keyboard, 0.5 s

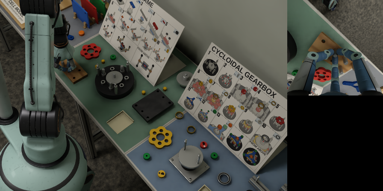R -336 1223 1046, 0 100 -1, -77 1 64, 10, tips 0 -13 146, 11 6 147, -12 7 147. Base. Camera 1265, 0 81 59, 100 0 0

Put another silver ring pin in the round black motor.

> d8 r25 s3 e1 x10 thumb 0 5 -2 index -6 -4 -4 middle 7 -4 -4
